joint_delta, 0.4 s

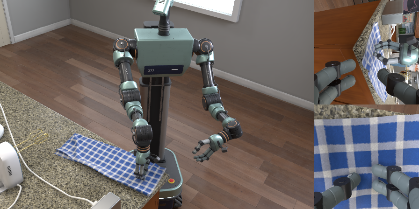R joints 57 -5 44 -2 -95 38, 695 -188 934, 10 1 -99, 82 -57 7, 14, tips 0 -17 146, 12 15 147, -12 15 147. L joints 30 6 73 71 -78 101, 645 79 987, 32 -88 -35, -2 -37 93, 28, tips 0 23 145, 12 -22 146, -12 -22 146. Torso joints 738. Camera 1742 -362 2061, -81 17 -56, 17 98 6

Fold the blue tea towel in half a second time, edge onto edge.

R520525453527555497501t500499501i500500500m500500500 L501500498499500500500t500500500i500499500m500499500
